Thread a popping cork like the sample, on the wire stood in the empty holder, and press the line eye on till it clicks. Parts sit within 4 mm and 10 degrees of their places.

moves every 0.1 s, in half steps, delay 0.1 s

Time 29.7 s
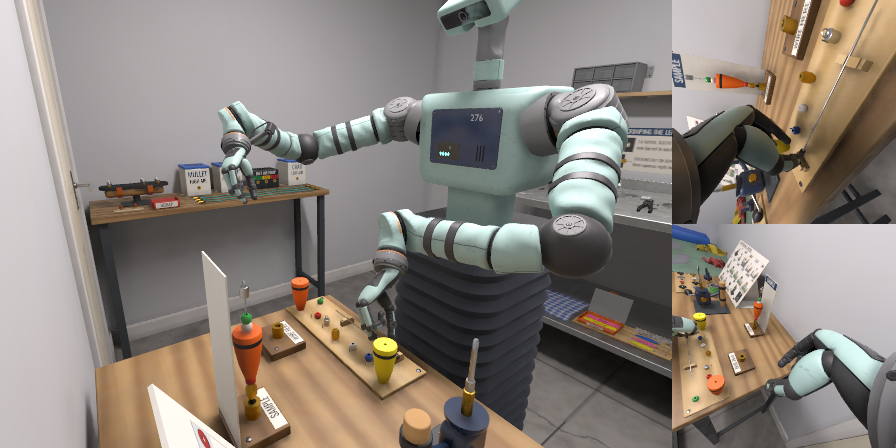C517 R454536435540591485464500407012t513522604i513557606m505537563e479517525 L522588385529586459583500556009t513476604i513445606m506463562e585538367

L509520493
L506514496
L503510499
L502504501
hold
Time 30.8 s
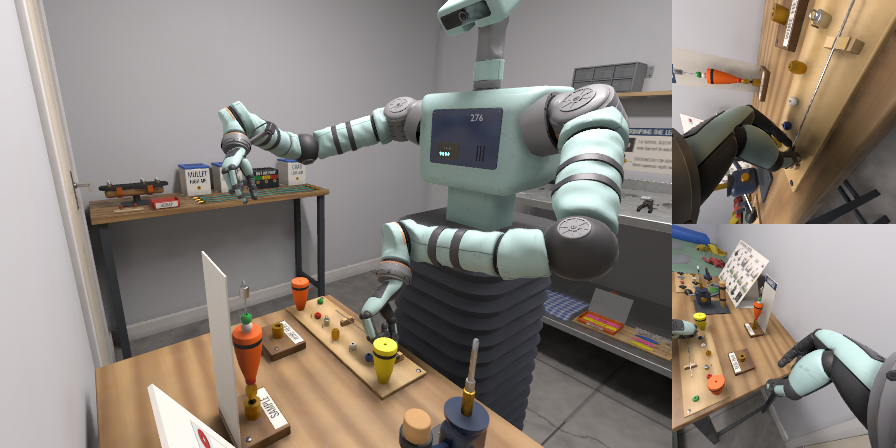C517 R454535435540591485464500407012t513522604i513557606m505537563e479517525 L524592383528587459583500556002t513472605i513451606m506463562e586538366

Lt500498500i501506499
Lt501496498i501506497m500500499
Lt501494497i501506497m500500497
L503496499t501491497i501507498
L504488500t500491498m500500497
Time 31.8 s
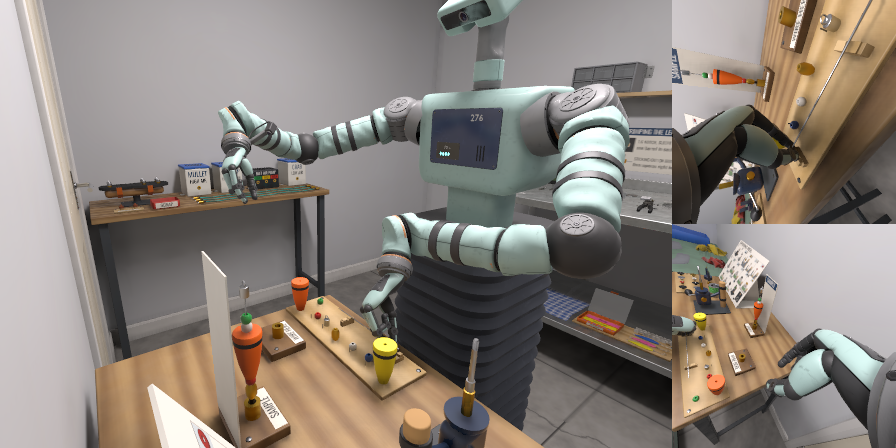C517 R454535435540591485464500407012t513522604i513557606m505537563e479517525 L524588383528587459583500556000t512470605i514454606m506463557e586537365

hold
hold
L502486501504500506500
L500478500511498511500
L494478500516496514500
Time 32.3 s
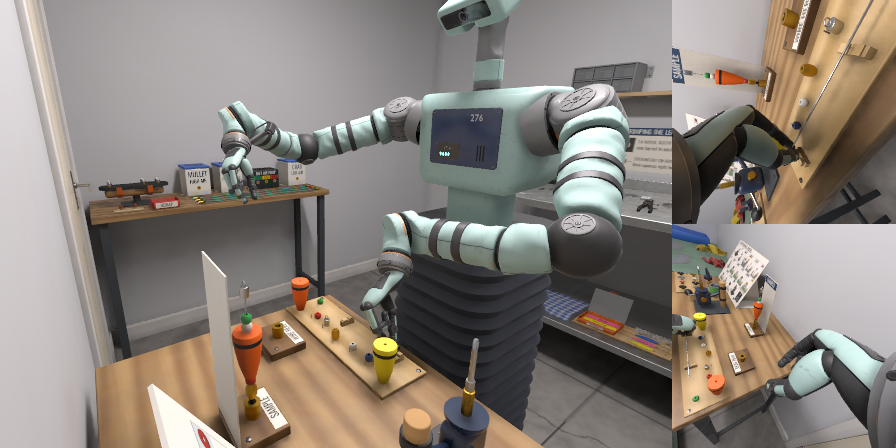C517 R454536435540591485464500407012t513522604i513557606m505537563e479517525 L523587383526588461582501557000t512470605i514454606m506463557e588536364

L485480501520494520500
L476484502523494524500
L468486505525494524500
L466488506526494527500e505490491
L461488507526494527500
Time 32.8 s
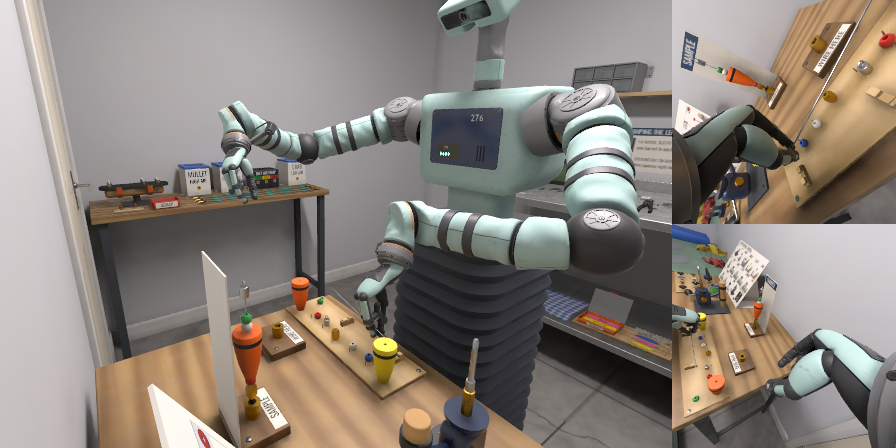C517 R454535435540591485464500407012t513522604i513557606m505537563e479517525 L516583385509598482579504562000t512470605i514454606m506463557e590534361

L461486507524494526500
L461488507524494526500
L461488507526494527500
L461488507527494525500t502493498
L461490507525494524500i501507498
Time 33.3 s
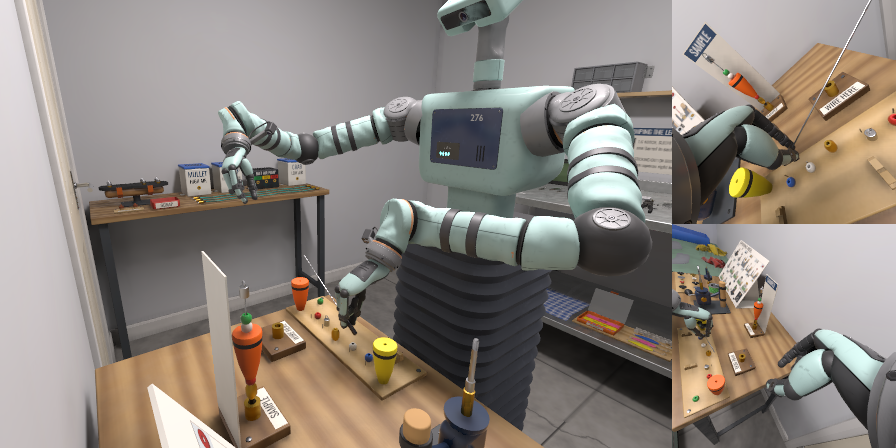C517 R454535435540591485464500407012t513522604i513557606m505537563e479517525 L504580387485599506573507568000t513470605i514454606m506463557e592535361

L461490507524494526500t502492498i501508497m500500499
L461490507526494527500t501492498e502508505
L463492508526494527500e500510506
L461490507524494526500
L461490507524494526500
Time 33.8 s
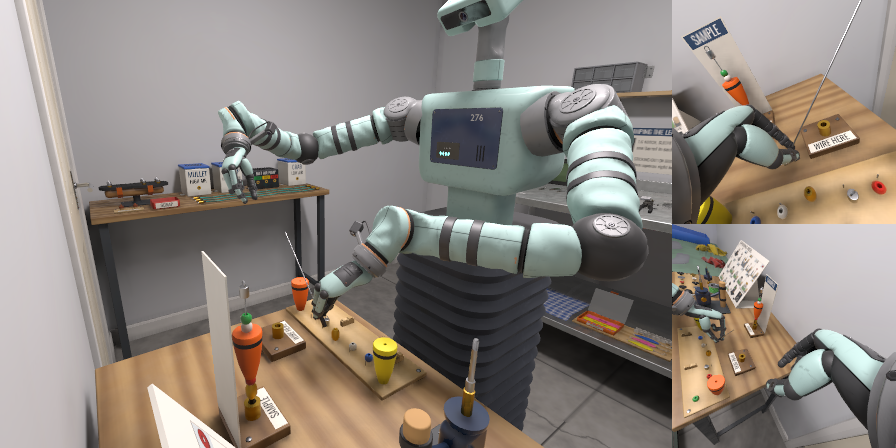C517 R454536435540591485464500407012t513522604i513557606m505537563e479517525 L492578390462588528567506574000t513470605i514455606m506463556e592538363

L460490509524494526500
L463492508526494527500
L465492508524494526500
L467494507525494524500
L482496504520494520500
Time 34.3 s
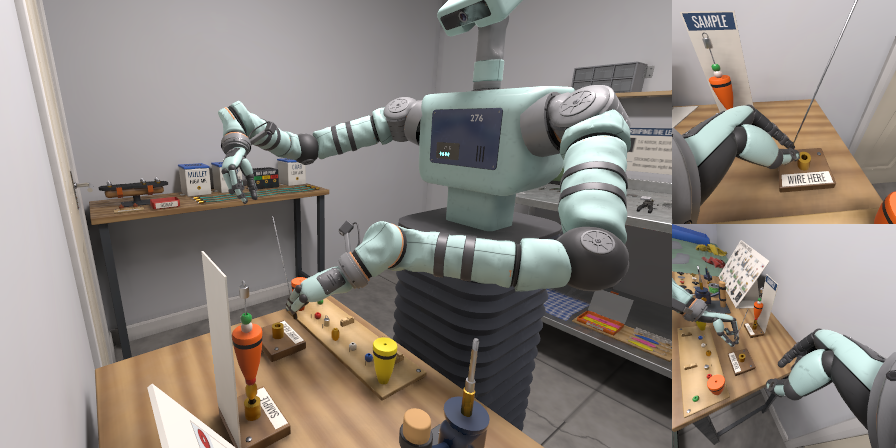C517 R454535435540591485464500407012t513522604i513557606m505537563e479517525 L480576393441568544562503578000t513470605i514455606m506463556e591545369

L493498502517494517500
L489504502512496513500t501493498i501506498
L483510504509498510500
L488514504507498509500t500494498
L496518500506498507500e498510516
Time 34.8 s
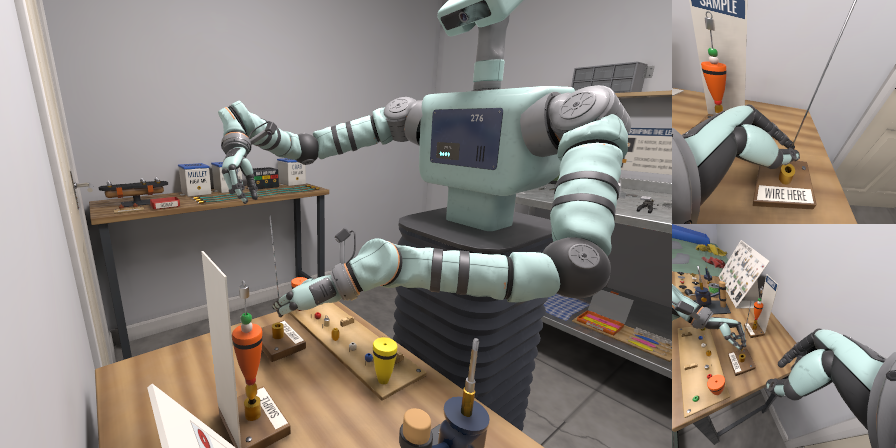C517 R454535435540591485464500407012t513522604i513557606m505537563e479517525 L475577394432553550559500581000t513470605i514454606m506463556e591550375

L502512501m500500501e499504508
L504504500501498503500e499502504
Le499502502
hold
hold
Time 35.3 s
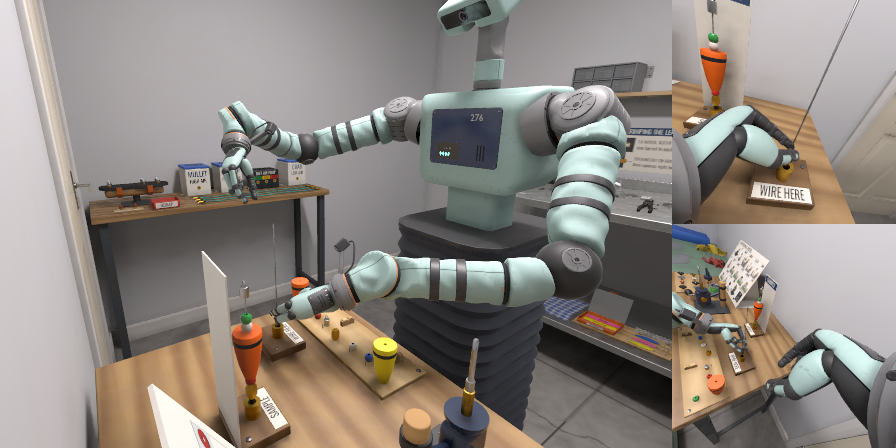C517 R454535435540591485464500407012t513522604i513557606m505537563e479517525 L474580394429550550558500582000t513470605i514454606m506463557e591551376

hold
hold
L501502503504500501500
L502510505506500500500
L502512505
L502512501
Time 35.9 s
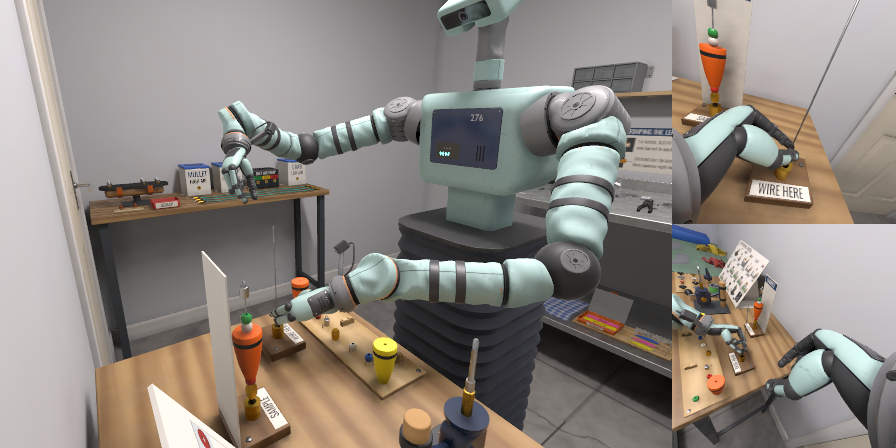C517 R454535435540591485464500407012t513522604i513557606m505537563e479517525 L474582394429548552558498581000t513470605i514454606m506463557e591552378

L503514499
L504514501
L504508501
hold
hold
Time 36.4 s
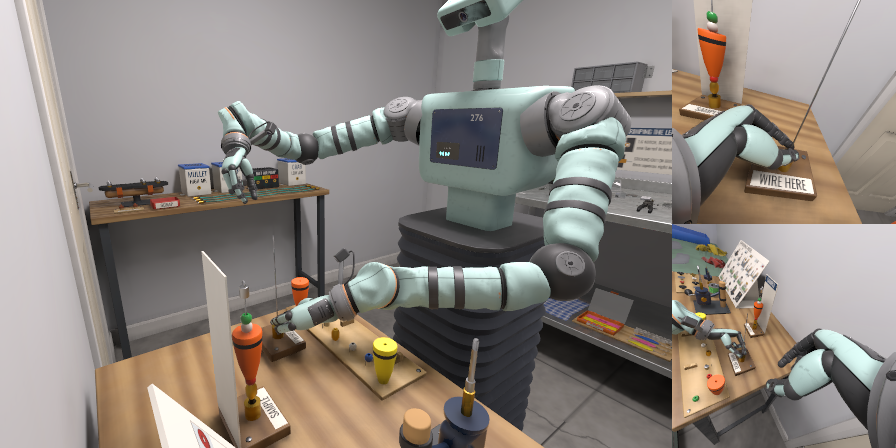C517 R454535435540591485464500407012t513522604i513557606m505537563e479517525 L474585395429549552558498582000t513470605i514454606m506463557e591553379

hold
L503498499t501497499i501503499
L503500499t501500500i500501500
L502500501t500501500i500499500
L503498499t500502500i500499500
L511492493t500502500i500498500
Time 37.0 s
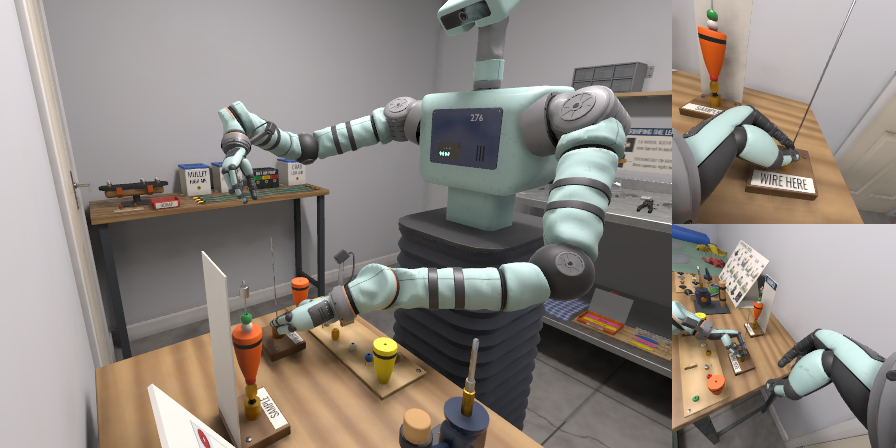C517 R454535435540591485464500407012t513522604i513557606m505537563e479517525 L474586395429549552558498581001t513471605i514453606m506463557e591553380

L519484488t500503500i500497500
L525474484495502496500t500507499i499491499m500500502
L526468482489504489500t500507500i499490499m500500503
L521460484484506481500t500505500m500501503
L519458488479508475500t500502500m500500503
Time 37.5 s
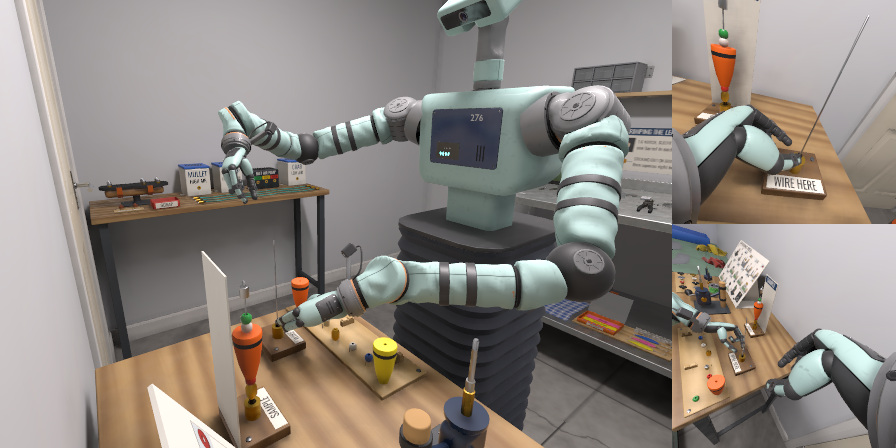C517 R454535435540591485464500407012t513522604i513557606m505537563e479517525 L479582391432553550559499581010t513477604i513446605m506463559e595550373

L521458491476510472500i500499500e479430447
L522462491476510472500e479430454
L526472495478514475500
L526484499480522480500
L531496503482528485500
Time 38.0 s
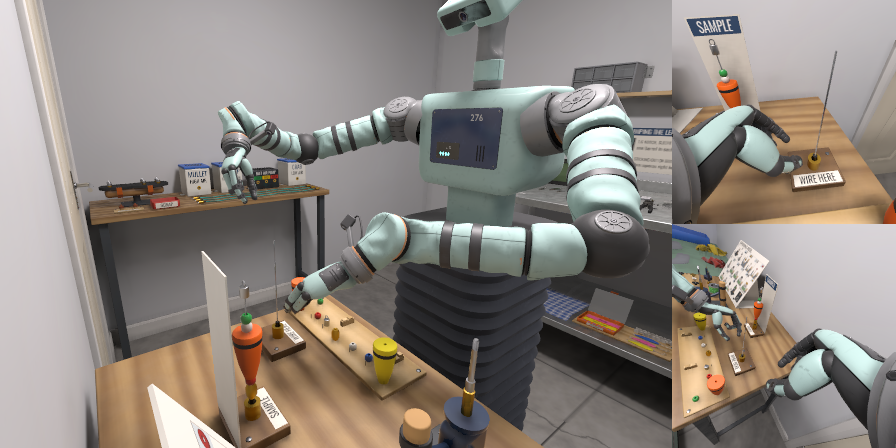C517 R454536435540591485464500407012t513522604i513557606m505537563e479517525 L486573388454579541568501574014t513479604i513442605m506463562e591531359

L535506504485530488500
L538512506485532490500
L540514508485534490500
L538512508485534488500
L536512507485532488500
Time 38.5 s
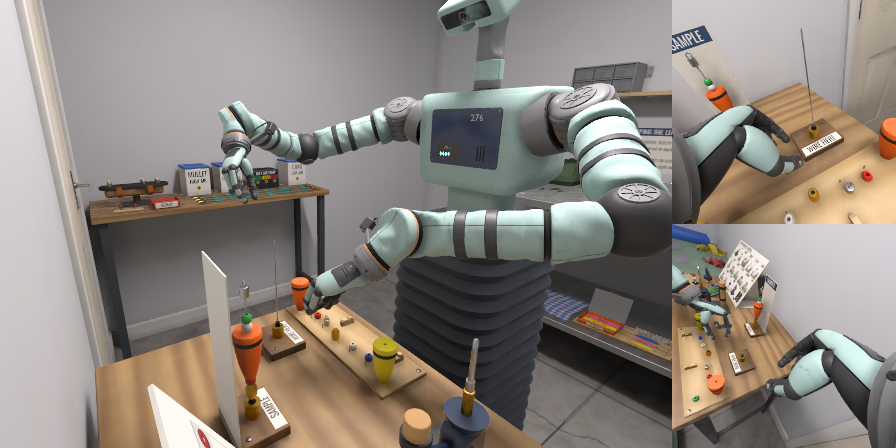C517 R455535435540591485464500407012t513522604i513557606m505537563e479517525 L496576390475589538587502550014t513479604i513442605m506463562e594523353

L530512507486526491500
L521514506492520493500
L514518503495512496500
L510522502
L506516502
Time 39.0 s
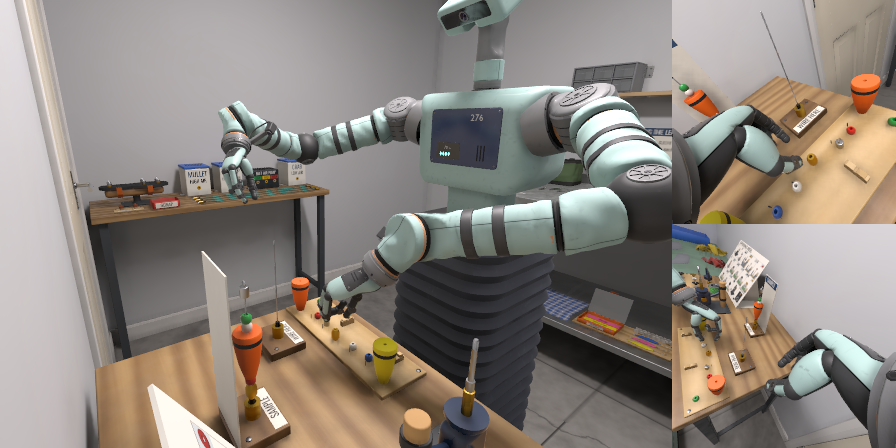C517 R454535435540591485464500407012t513522604i513557606m505537563e479517525 L502582390488594533594500533014t513479604i513442605m506463562e594521352

L504506501
hold
hold
hold
L499512508
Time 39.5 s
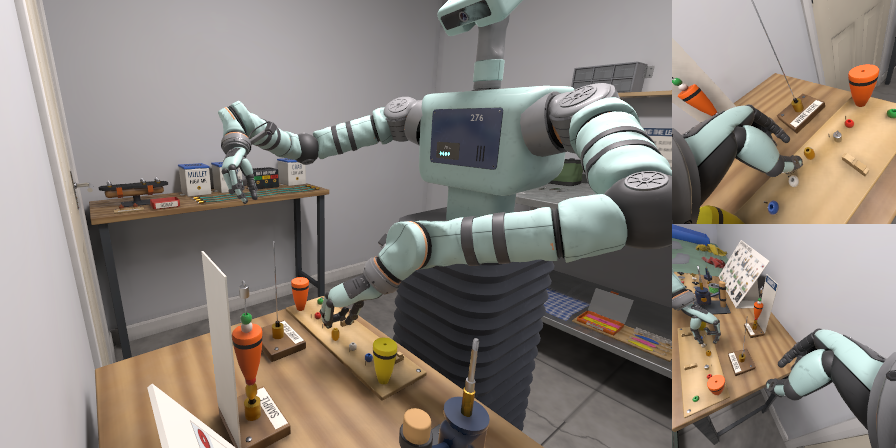C517 R454535435540591485464500407012t513522604i513557606m505537563e479517525 L502583390488594533594500533014t513479604i513442605m506463562e594521353

L496526516e487516512
L497528518
L498524516
L500520513
L500512506
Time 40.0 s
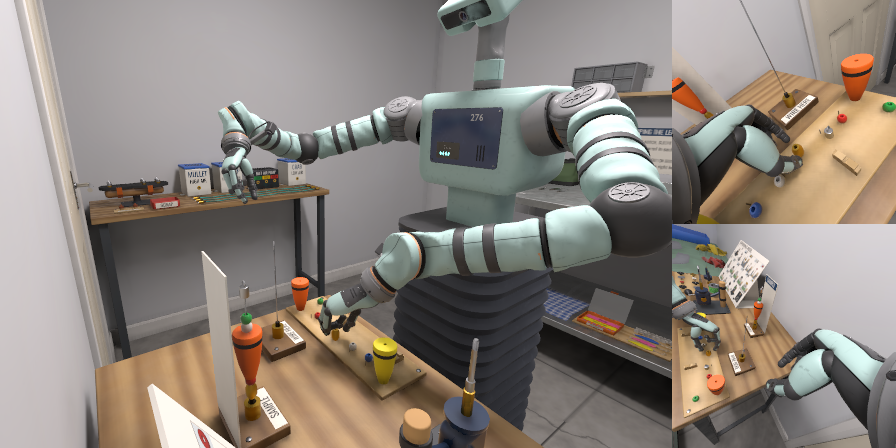C517 R454536435540591485464500407012t513522604i513557606m505537563e479517525 L501590394488594533594500533014t513479604i513442605m506463562e592526356

L501506503
hold
hold
hold
L501496503t500495500i500504500
hold
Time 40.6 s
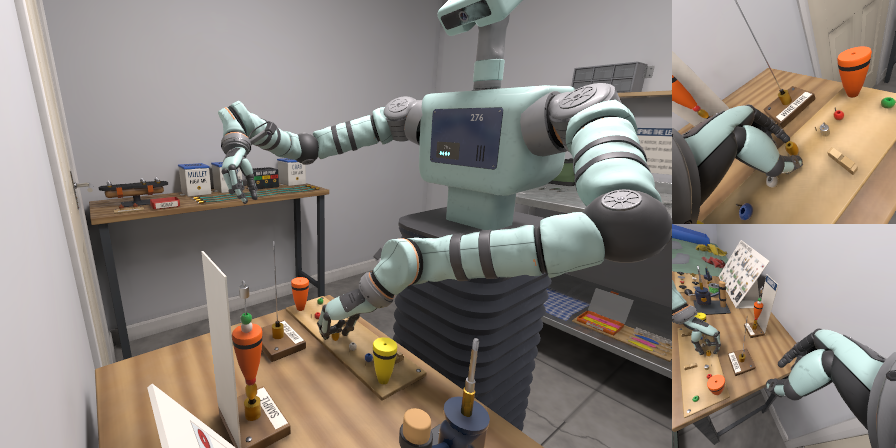C517 R454535435540591485464500407012t513522604i513557606m505537563e479517525 L501592395488594533594500533013t513478604i513443605m506463562e592527356

Lt500495500i500505500
Lt500496500i500505500
Lt500496500i500505500
Lt500496500i500505500
Lt500498499i500502499
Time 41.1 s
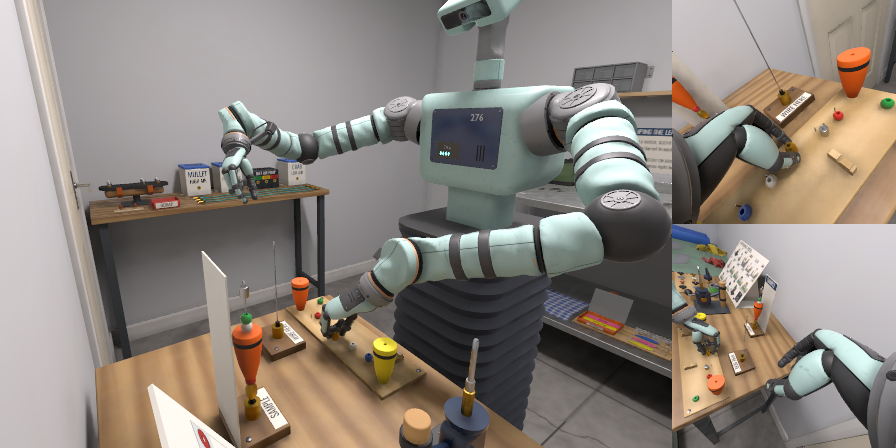C517 R454535435540591485464500407012t513522604i513557606m505537563e479517525 L501592395488594533594500533004t513473605i513449606m506463562e592527356

Lt500495498i501505498m500500499
L502494501m500500497
L502480501t500494499i501506499
L502464501m500500497
L497454501m500500497
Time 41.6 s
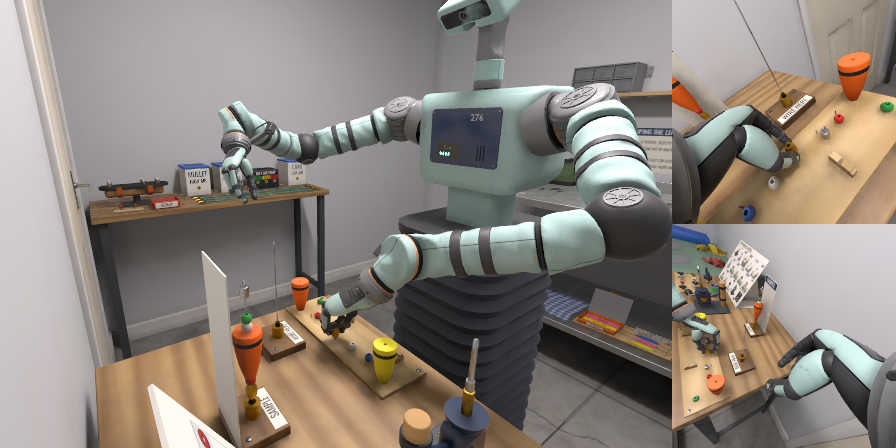C517 R454535435540591485464500407012t513522604i513557606m505537563e479517525 L501588395488594533594500533004t513473605i513449606m506463559e592525355

L491446501
L481434499
L468420499
L460410500
L458402499e460434500
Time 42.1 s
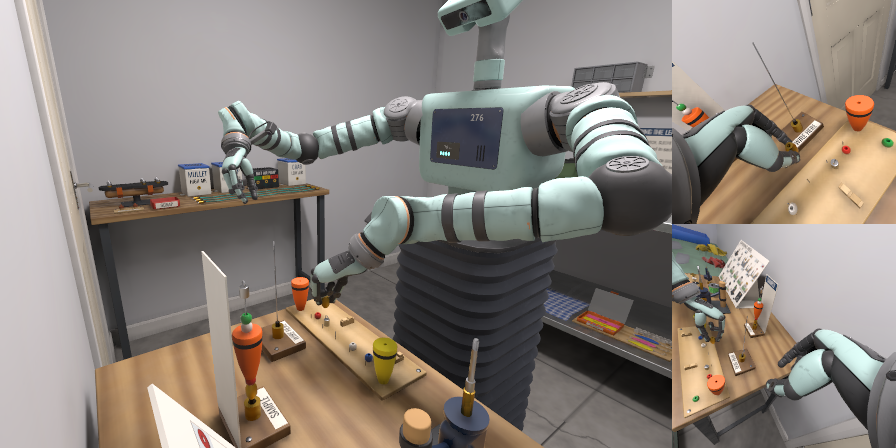C517 R454535435540591485464500407012t513522604i513557606m505537563e479517525 L494569395488594533594500533004t513473605i513450606m506463557e586514353

L458400499
L456400498
L454404498
L451412499
L456432498
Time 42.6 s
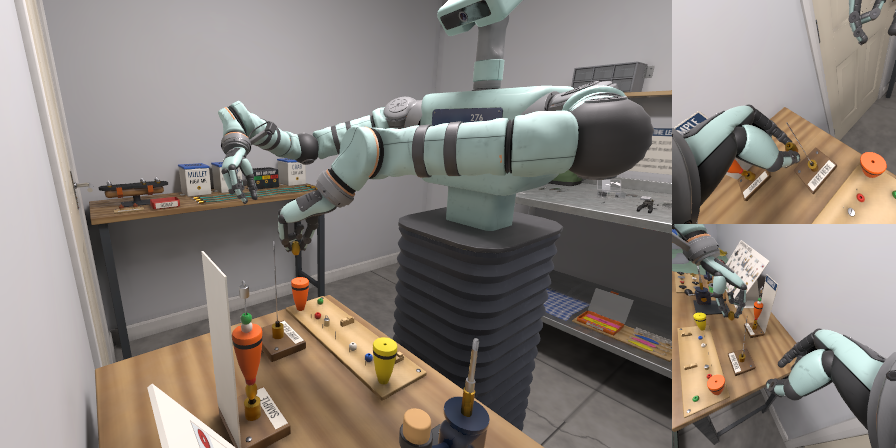C517 R454535435540591485464500407012t513522604i513557606m505537563e479517525 L482546394488594533594500533004t513473605i513450606m506463557e578500355

L462454499
L477482500
L492504499
L499506497
L500502500
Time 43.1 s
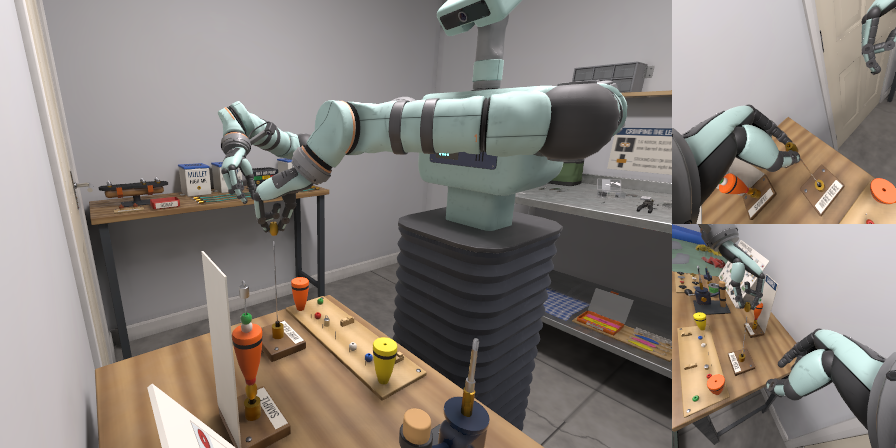C517 R454536435540591485464500407012t513522604i513557606m505537563e479517525 L474540394488594533594500533004t513473605i513450606m506463557e571496359

L502500501
hold
hold
hold
Lt502494498m500500499
hold
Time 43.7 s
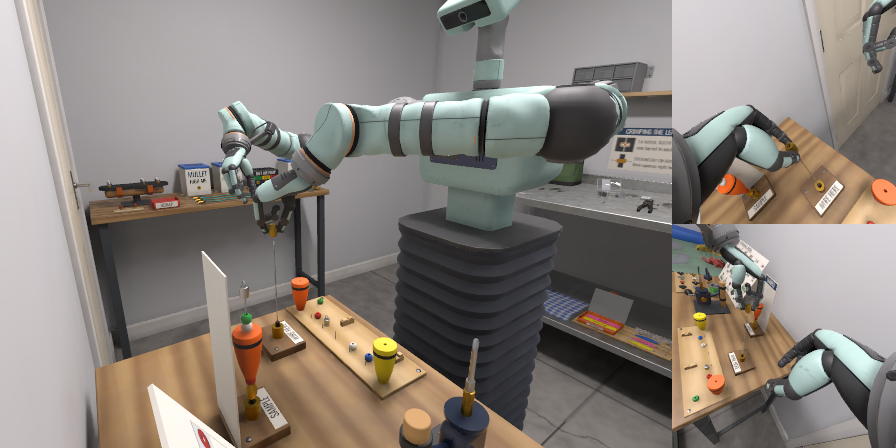C517 R454535435540591485464500407012t513522604i513557606m505537563e479517525 L474540394488594533594500533004t513473605i513450606m506463557e571496359

hold
L504504501
L503510503
L503512503
L504514501t499495499i501506498
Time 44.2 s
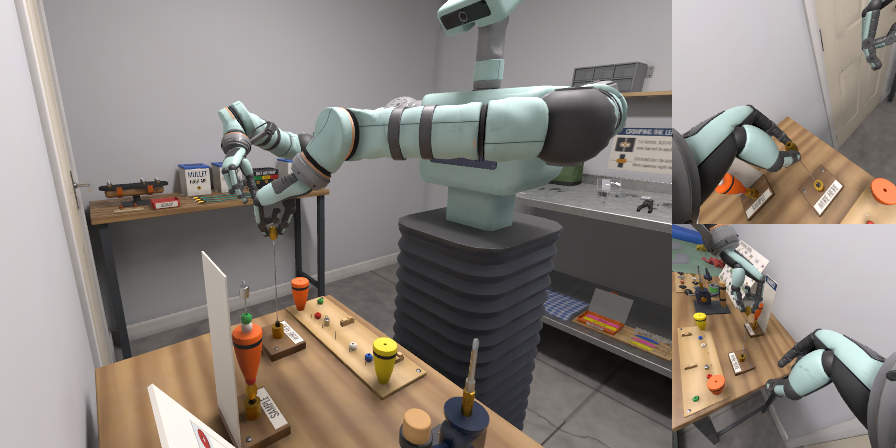C517 R454535435540591485464500407012t513522604i513557606m505537563e479517525 L474542394488594533594500533003t514472604i513449606m506463556e571498359

L504518500
L503524499
L502542501
L504560501
L504568501
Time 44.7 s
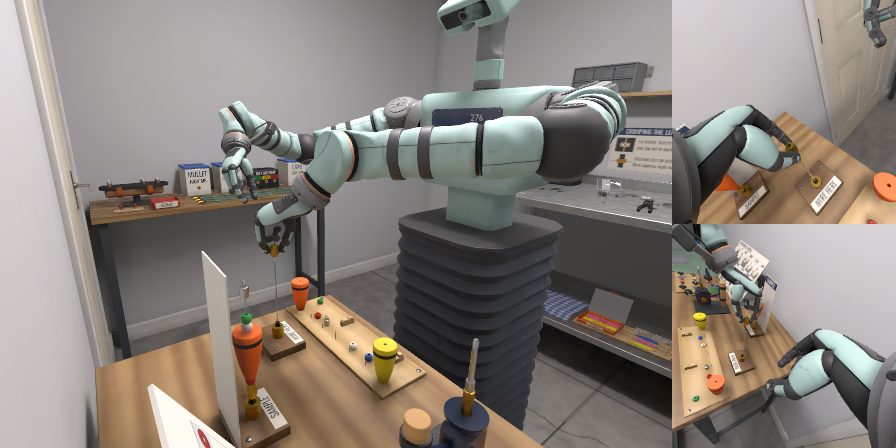C517 R454535435540591485464500407012t513522604i513557606m505537563e479517525 L474551394488594533594500533004t513473605i513450605m506463556e571502360

L503572499
L502572501
L504570501e496538516
L504568501e494536517
L502562501e495536519
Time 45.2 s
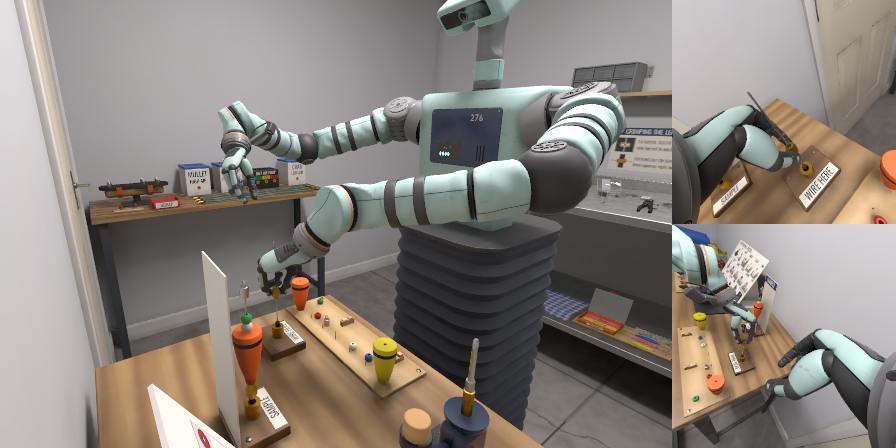C517 R454535435540591485464500407012t513522604i513557606m505537563e479517525 L474572394488594533594500533004t513473605i513450605m506463556e570513363

L504546501e496528516
L504528501
L504512500
Lt501493498i500505498
hold
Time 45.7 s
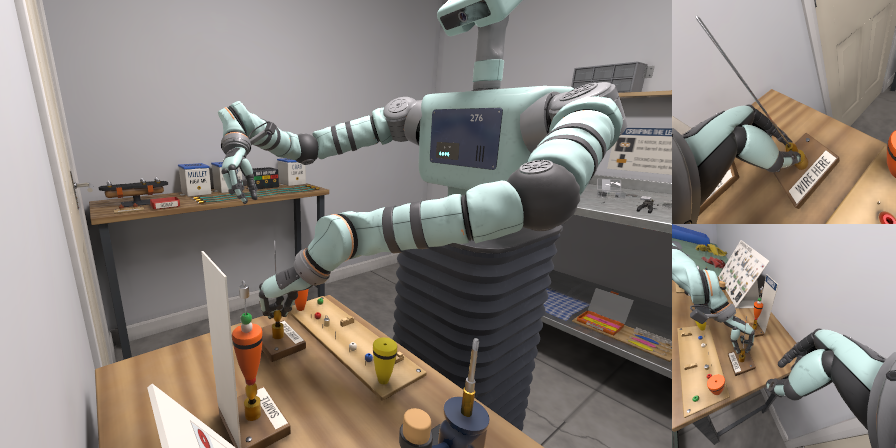C517 R454535435540591485464500407012t513522604i513557606m505537563e479517525 L474582394488594533594500533004t513473605i513450605m506463556e570520366

hold
hold
L502498501t500497499i500503499
L502500501t500499500i500501500
Lt500501500i500499500
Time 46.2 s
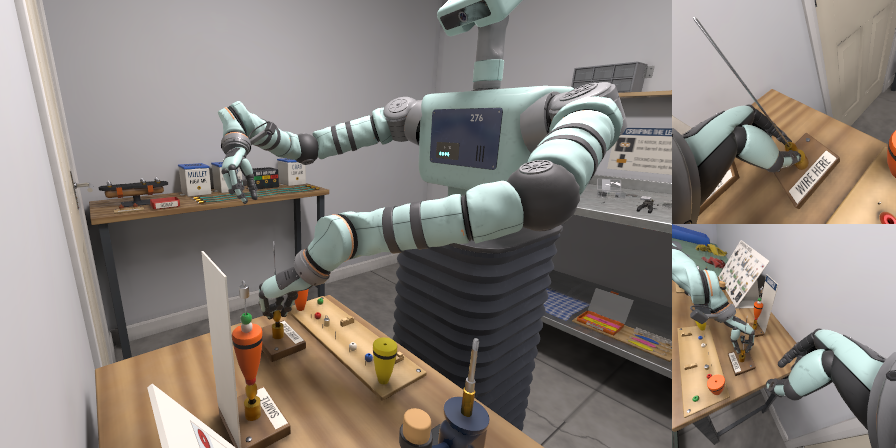C517 R454535435540591485464500407012t513522604i513557606m505537563e479517525 L474582394488594533594500533004t513473605i513449605m506463556e570520366

L504500500t500502500i500499500
L506494496t500502500i500498500
L508488490t500503500i500497500
L515480482500498500500t500505500i500495500m500500502
L529478481500494500500t500504500
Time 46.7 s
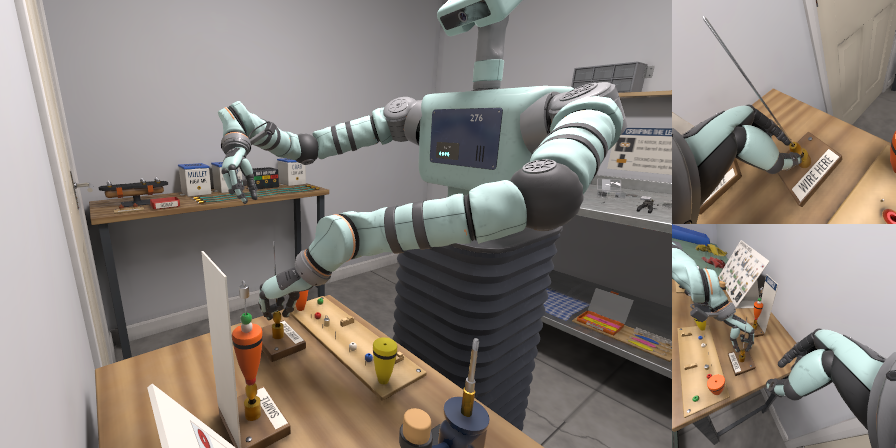C517 R454536435540591485464500407012t513522604i513557606m505537563e479517525 L475580392488594533594500534010t513477605i513445605m506463556e572519364

L551494500502486501500
L570514524502476501500m500500502
L568518551500470500500
L555512570500470500500
L539506568502472501500m499500502
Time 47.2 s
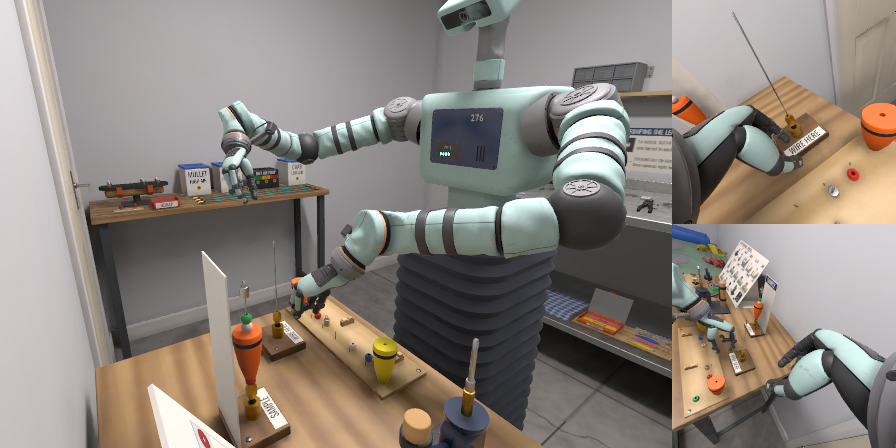C517 R455535435540591485464500407012t513522604i513557606m505537563e479517525 L490582400481593530585500553013t513479605i513443605m506463559e582528362

L527504555502474501500
L518506539500484500500
L512506524m500500502
L508504512
hold
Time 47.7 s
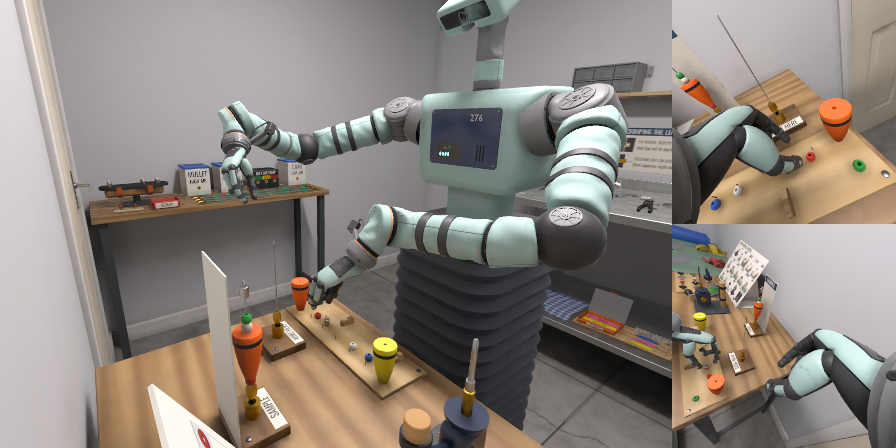C517 R454536435540591485464500407012t513522604i513557606m505537563e479517525 L494584410477593528577500564013t513479605i513443605m505464561e582535366

L504498501
hold
hold
L498512506e493500506
L494526511e488508515
L493530512e489512517
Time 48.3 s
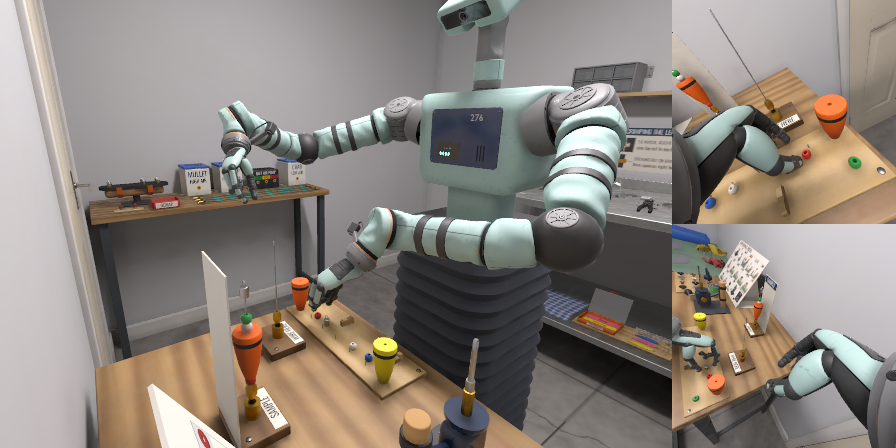C517 R454535435540591485464500407012t513522604i513557606m505537563e479517525 L494588411477593528577500563013t513479605i513443605m505464562e581536368

L493526512
L497518507
L500512504
L501506503
L502500501
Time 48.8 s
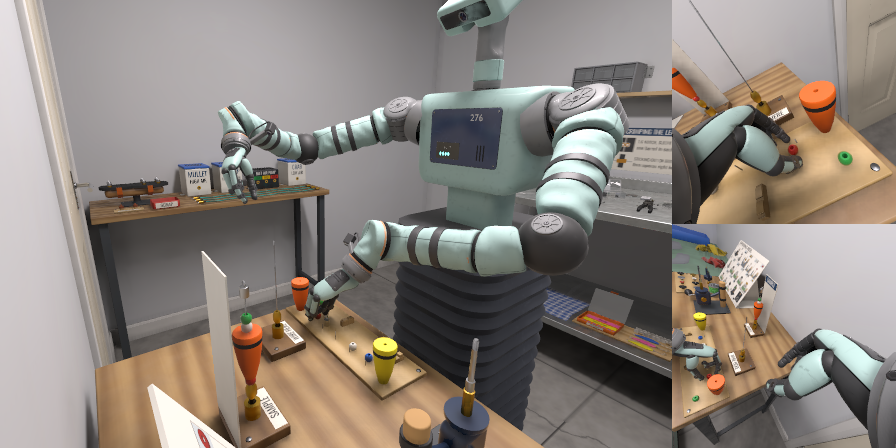C517 R454535435540591485464500407012t513522604i513557606m505537563e479517525 L492593413477593528577500563013t513479605i513443605m505464562e580539371

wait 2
Lt500495500i500505500
L499496502
Lt500494500i500506500
Lt500495500i500506500
Lt500495500i501506500
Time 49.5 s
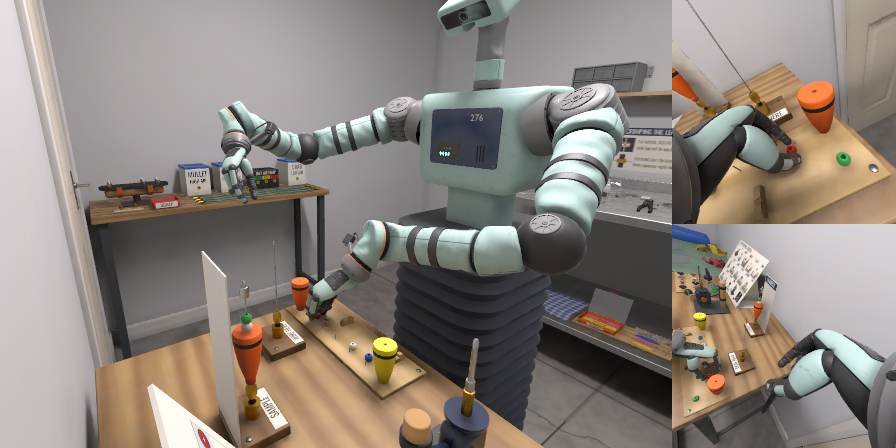C517 R454536435540591485464500407012t513522604i513557606m505537563e479517525 L492593413477593528577500563007t513475605i513447606m505463562e579539372

Lt500497500
Lt500496498i501505498
Lt500494498i500506498m500500497
L503496499t500492498i500507498
L503482499i501507498
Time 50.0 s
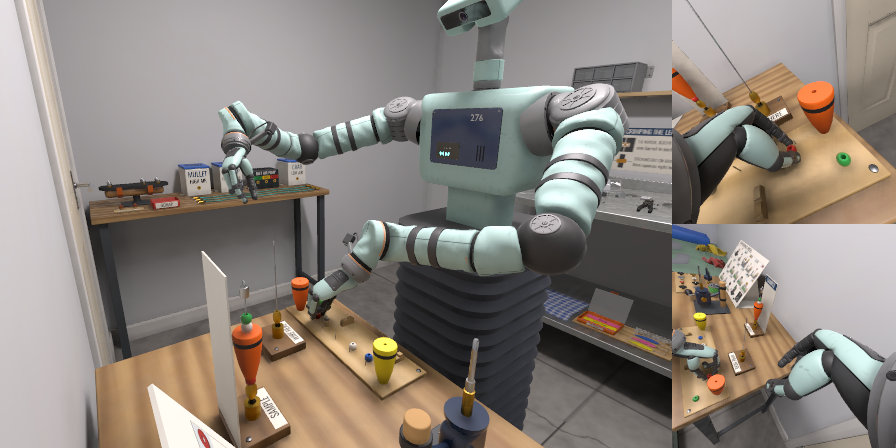C517 R454535435540591485464500407012t513522604i513557606m505537563e479517525 L492593413477593528577500563003t513473605i513451606m505463562e579539372

L503468499m500500497
L501460498t500494498
L496452494502502501500i501506498
L490440488502508501500e487460478
L484426481500510500500
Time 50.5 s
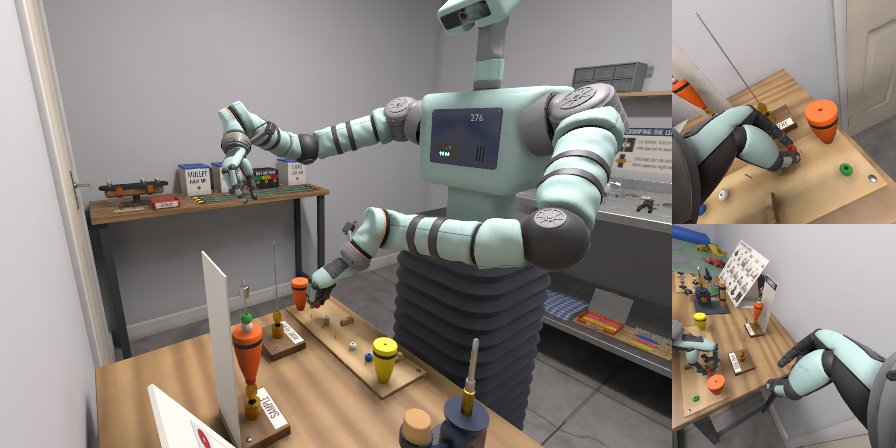C517 R454535435540591485464500407012t513522604i513557606m505537563e479517525 L491583412477593529578500562003t513473605i513451606m505463557e578533368

L479416475500510500500
L478408473500512500500
L478404475500514500500
L478404475500514500500
L478406473500512500500e487432484
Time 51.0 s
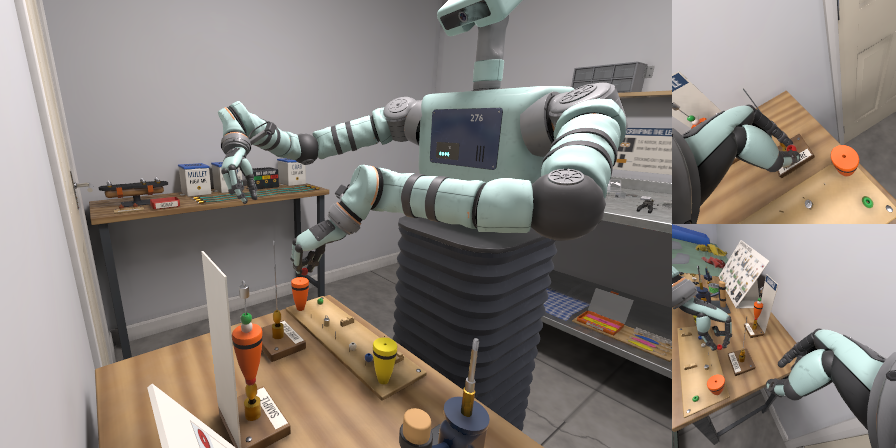C517 R454535435540591485464500407012t513522604i513557606m505537563e479517525 L485562406480593531584500554003t513473605i513451606m505463557e575520362

L478408475500512500500
L474418471500512500500
L472436466500510500500
L473462469499508502500
L476486472499506502500
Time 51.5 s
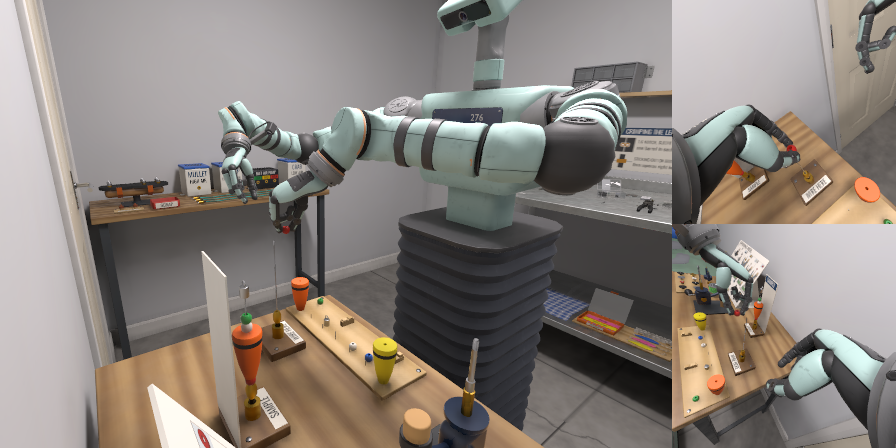C517 R454536435540591485464500407012t513522604i513557606m505537563e479517525 L477539397484593533590500543003t513473605i513451606m505463557e572504360

L485502482
L496512492
L503510499
hold
hold
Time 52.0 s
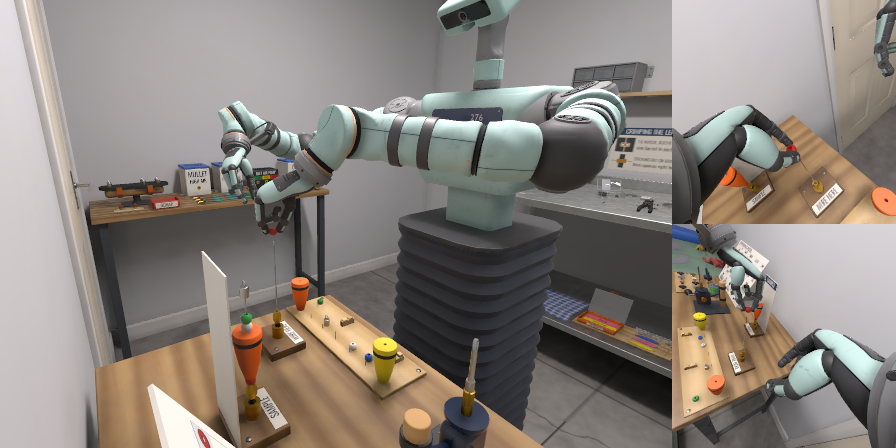C517 R454535435540591485464500407012t513522604i513557606m505537563e479517525 L474541394484593533591501542003t513473605i513451606m505463557e571506360

L503498499
hold
hold
hold
L503504503t501494499
L503510503
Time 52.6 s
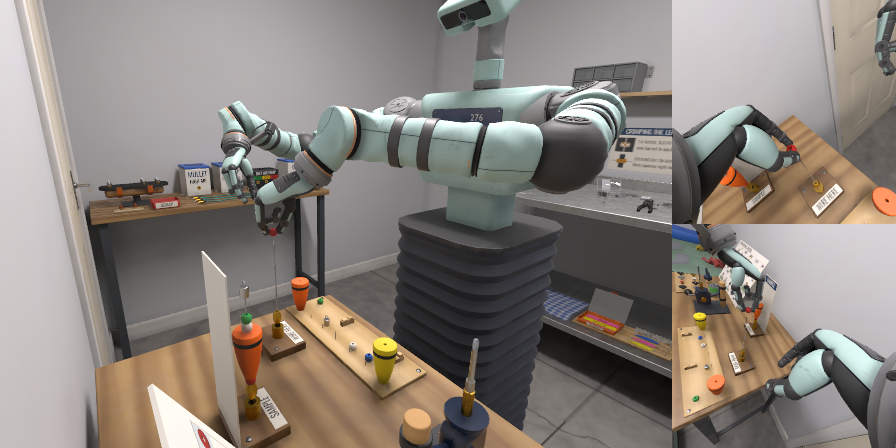C517 R454535435540591485464500407012t513522604i513557606m505537563e479517525 L474541394484593533591501542003t513473605i513451606m505463557e571506360

L504512501
L504512501
L502514501
L503516499
L504530500
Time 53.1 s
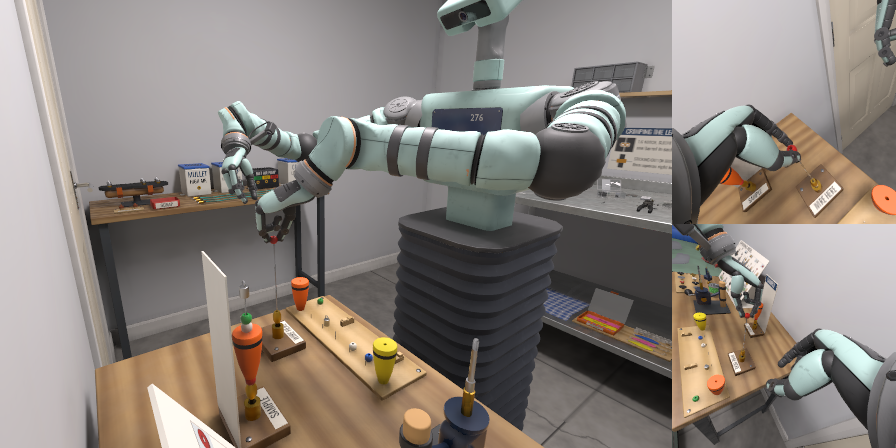C517 R454535435540591485464500407012t513522604i513557606m505537563e479517525 L474546395484593533591501542003t513473605i513451606m505463557e571509361

L504546500
L503556499
L502564501
L502568501
L504566501500500500500
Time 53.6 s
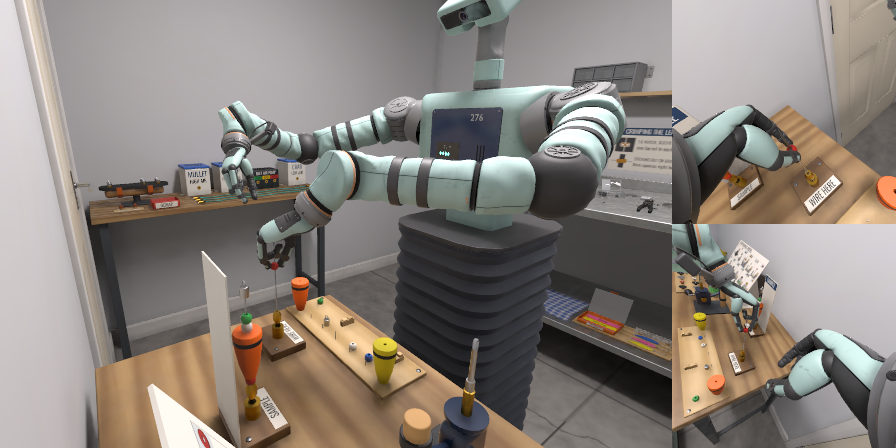C517 R454535435540591485464500407012t513522604i513557606m505537563e479517525 L474561394485593533591500541003t513473605i513451606m505463557e572518364

L504562500
L504556500
L502542501
L503526499
L504510501
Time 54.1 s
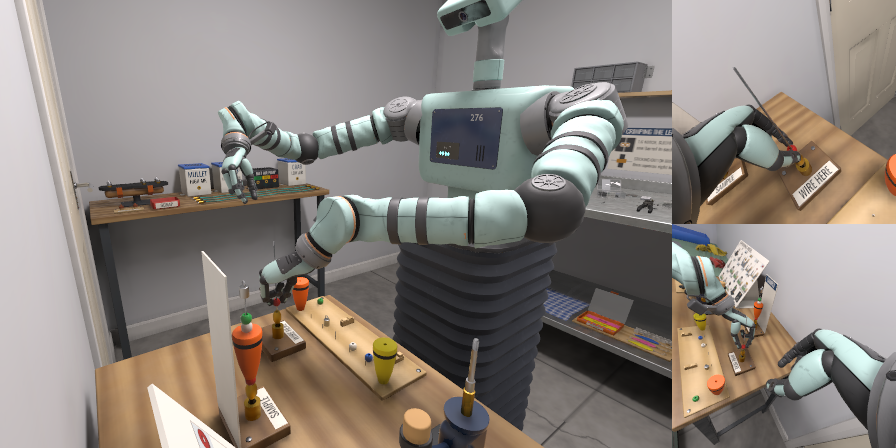C517 R454535435540591485464500407012t513522604i513557606m505537563e479517525 L474576394485593533591500541003t513473605i513451606m505463557e573525367

hold
hold
L503496499
R504500500t500498500i500502500 Lt500495499i500504499
R512508496501504503500t500492500i500507500 L503498499t500498500i500501500
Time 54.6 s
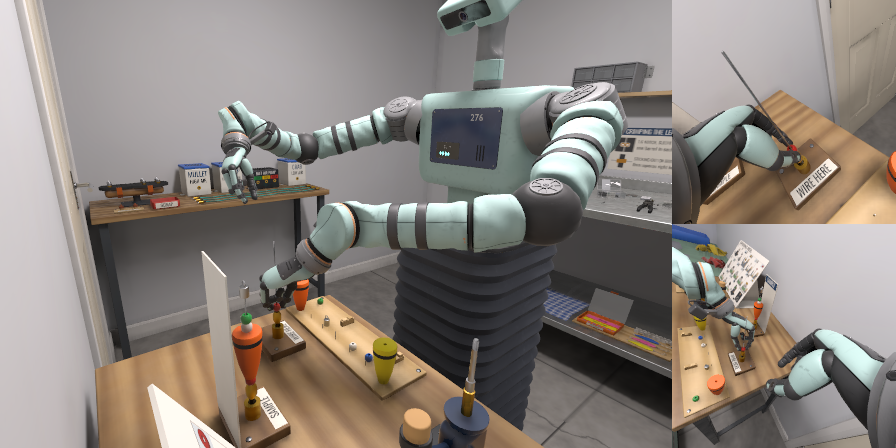C517 R454536435540591485464500407012t513522604i513557606m505537563e479517525 L474577394485593533591500541003t513473605i513451606m505463557e573526367

R524522492501508503500t500487500i500512500 L503500499t500501500i500499500
R539540487501514503500t500489500 Lt500502500i500499500
R552554481503518503500 L504498500t500502500i500498500
R562564478502522505500 L506492496t500502500i500498500
R566570478502524505500 L509484488t500505500i500494500m500500501
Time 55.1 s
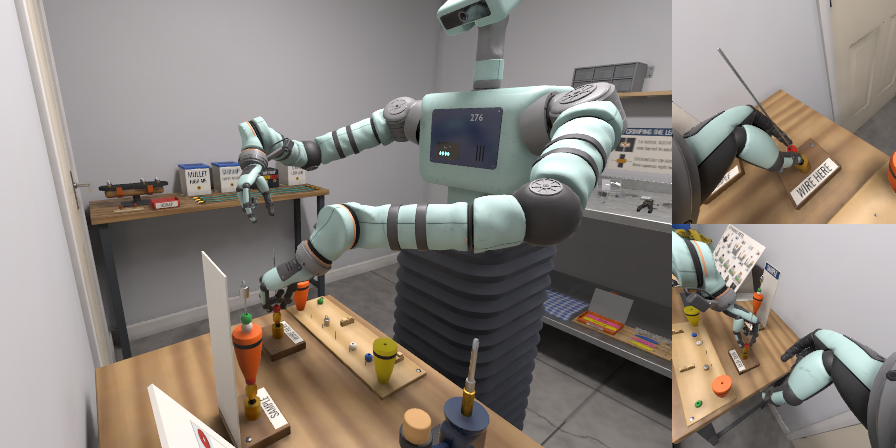C517 R465549431534592481451500413031t512509604i513569606m505537563e482524529 L474577394485593533591500542007t513475605i513449606m505463557e573526367

R567572476502524505500 L515474478500502500500t500504499m500500502
R562570476502524505500e528558487 L522462470500504500500t500502499m500501503
R549558482501518503500 L533450463502510501500m500501503
R535544487501512503500 L543442459504518501500m500500502e538456455
R520534492501506503500 L548436456504522500500i499500499m500500502e543452454
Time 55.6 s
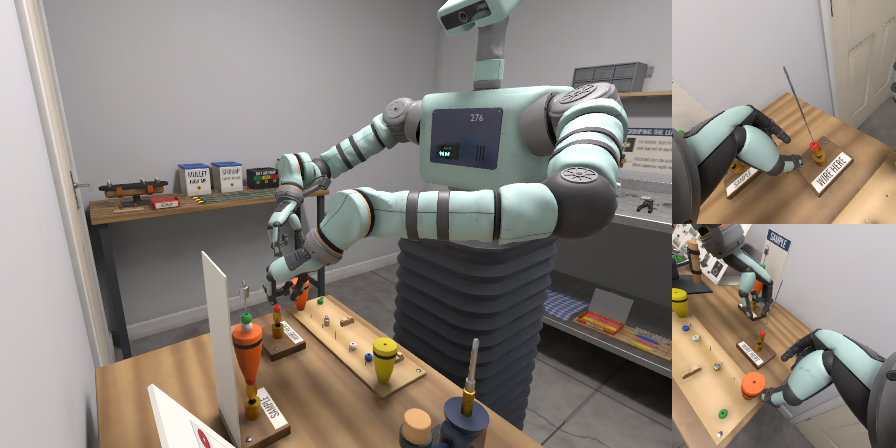C517 R479566426527593477436500423031t513509604i513569606m505537563e489537527 L481567385487593535594501534012t513478604i513443606m505464561e580519358

R509526499 L551432455504522500500
R502516501 L551432455504522500500m500500501
R499504502 L548430456502522501500
L548430456504524501500
L550432457504524500500
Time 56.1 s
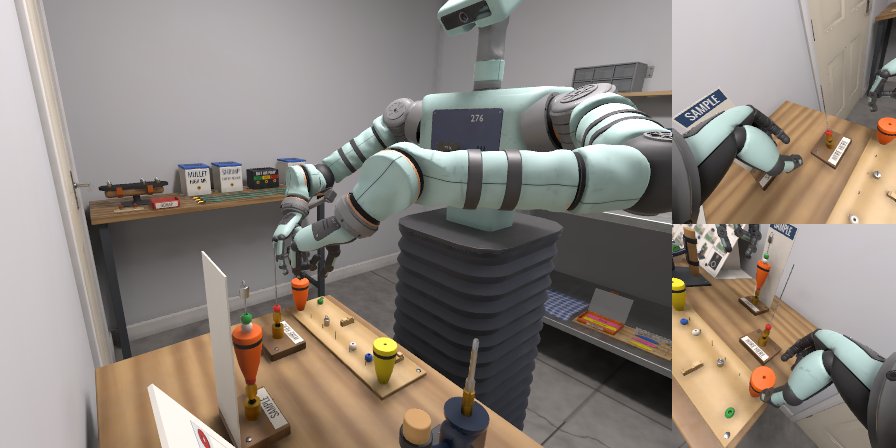C517 R479571425527594477435500424031t513509604i513569606m505537563e490540527 L494549373494592539599500514012t513478604i512444605m505464562e594508349

L548436458504522500500
L542442462504518500500
L531458473503514499500
L520472486500510500500
R501498503 L509484493500504500500
